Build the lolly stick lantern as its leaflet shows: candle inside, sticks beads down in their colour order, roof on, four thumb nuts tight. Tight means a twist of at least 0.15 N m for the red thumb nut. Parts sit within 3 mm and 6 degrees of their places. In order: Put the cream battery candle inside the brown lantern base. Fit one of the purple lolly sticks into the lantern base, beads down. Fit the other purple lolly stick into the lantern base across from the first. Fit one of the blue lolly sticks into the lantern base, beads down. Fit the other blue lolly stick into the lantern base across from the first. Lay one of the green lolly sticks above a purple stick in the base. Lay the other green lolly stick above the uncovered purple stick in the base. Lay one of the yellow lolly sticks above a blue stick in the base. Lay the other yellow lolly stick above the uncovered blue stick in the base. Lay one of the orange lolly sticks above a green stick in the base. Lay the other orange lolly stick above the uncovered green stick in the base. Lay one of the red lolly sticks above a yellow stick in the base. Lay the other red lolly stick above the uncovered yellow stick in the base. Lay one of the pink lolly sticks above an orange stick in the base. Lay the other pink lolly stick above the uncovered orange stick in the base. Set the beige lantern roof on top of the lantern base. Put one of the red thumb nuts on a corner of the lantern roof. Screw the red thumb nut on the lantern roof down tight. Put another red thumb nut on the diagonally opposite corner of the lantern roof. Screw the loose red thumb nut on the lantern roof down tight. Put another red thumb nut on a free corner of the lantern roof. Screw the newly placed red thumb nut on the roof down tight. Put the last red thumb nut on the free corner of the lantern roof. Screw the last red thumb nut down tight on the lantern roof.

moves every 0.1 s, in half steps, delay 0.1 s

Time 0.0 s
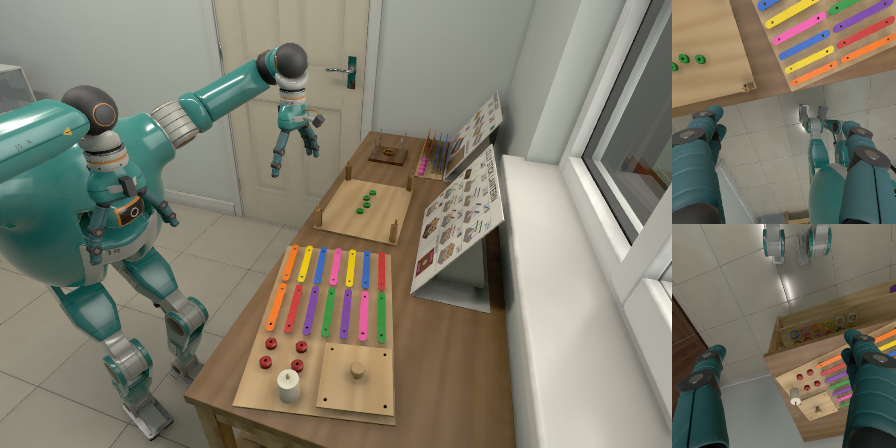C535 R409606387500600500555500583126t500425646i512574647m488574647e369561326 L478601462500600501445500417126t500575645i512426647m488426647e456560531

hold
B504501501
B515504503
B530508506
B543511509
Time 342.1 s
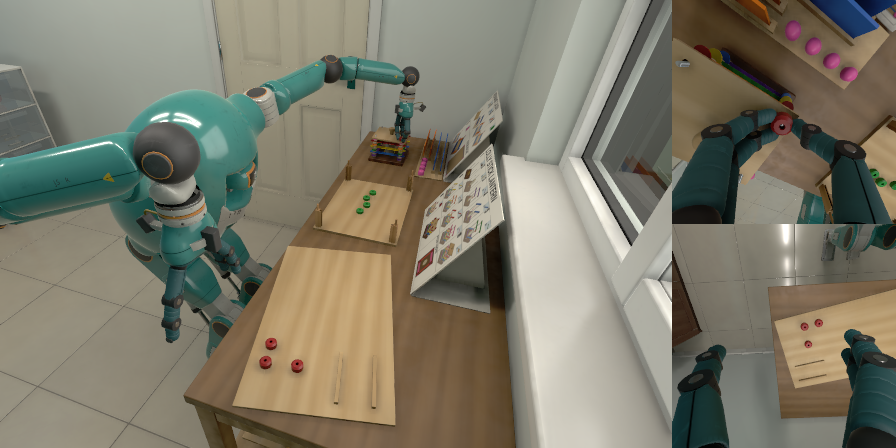C535 R453606351500600500531500595126t500425646i512574647m488574647e381568355 L572639604500600500519500402013t500515645i512484646m488487645e498574597

L501506504502514500500
L501506504502526500500
L501506504500530500500
L501506506500532500500
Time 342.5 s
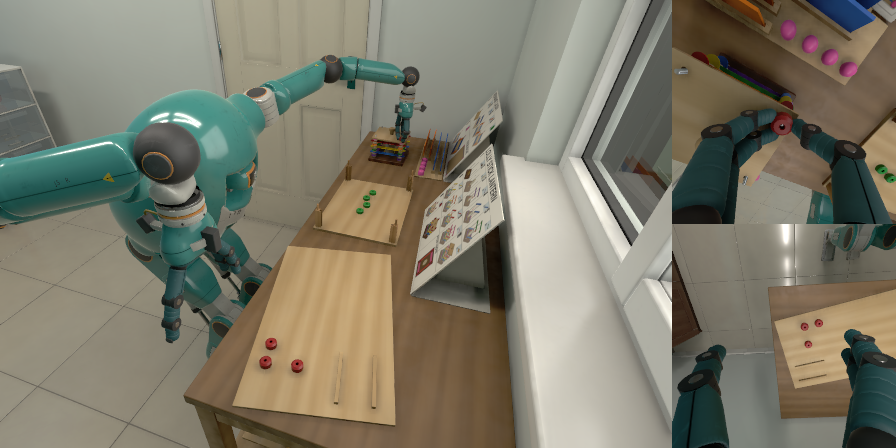C535 R453606351500600500531500595126t500425646i512574647m488574647e381568355 L572639604500600500510500400013t500515645i512484646m488487645e498574597

L501506504500532500500
L501506504500530500500
L501506504500518500500
hold
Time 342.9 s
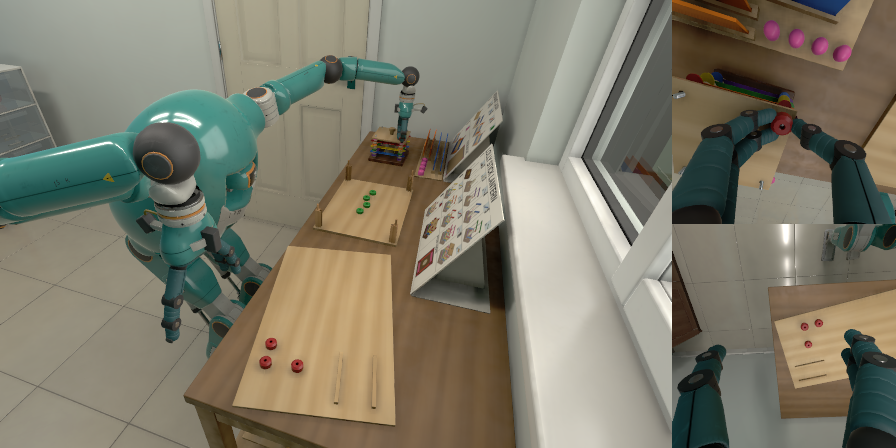C535 R453606351500600500531500595126t500425646i512574647m488574647e381568355 L572639604500600500487500401013t500515645i512484646m488487645e497574597

hold
L501506504500514500500
L501506504500528500500t500480490m500509497
L503506505502532500500
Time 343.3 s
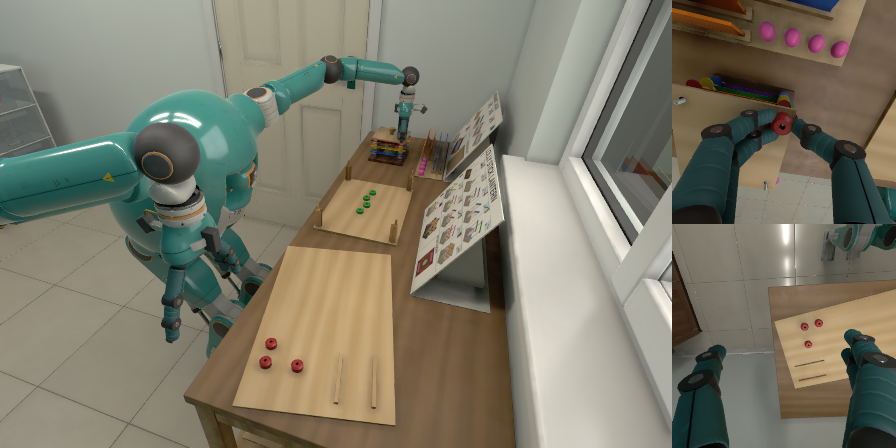C535 R453606351500600500531500595126t500425646i512574647m488574647e381568355 L571639604500600500483500401013t500515645i512484646m488487645e497575597

L503506505502530500500
L501504504500530498500
L501504504500530498500
L501506504500520500500
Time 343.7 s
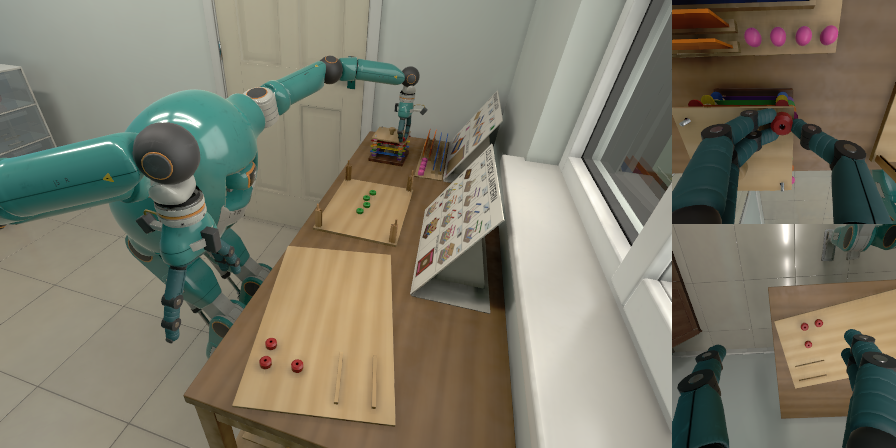C535 R453606351500600500531500595126t500425646i512574647m488574647e381568355 L571639604500600500459500409013t500515645i512484646m488487645e497575597

hold
hold
L503504505500514500500
L503502505500528500500
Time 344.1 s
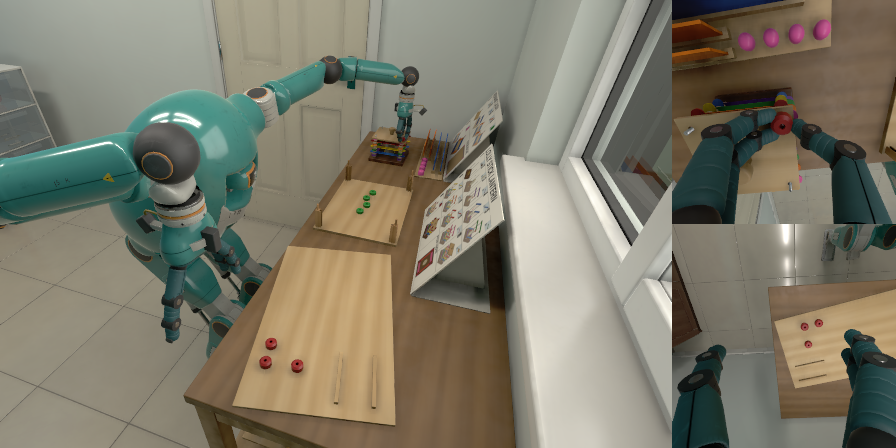C535 R453606351500600500531500595126t500425646i512574647m488574647e381568355 L571639604500600500452500412012t500515645i512484646m488488645e497575597

L504502503500532500500
L504502503500532500500m500507498
L504502503500532498500
L502502502500530498500m500505499
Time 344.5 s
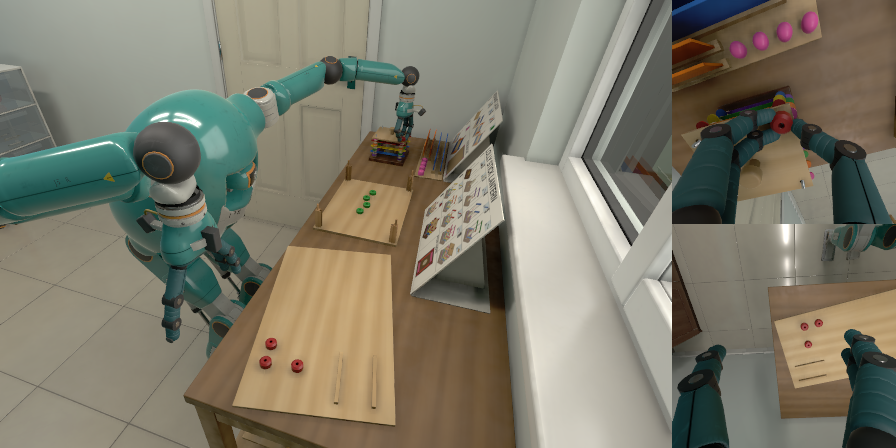C535 R453606351500600500531500595126t500425646i512574647m488574647e381568355 L571639605500600500435500424012t500515645i512483646m488489645e497575597

L502502500500520500500
Lt500482492i500516495m500501500
hold
L502502498500502500500t500483492i500515495
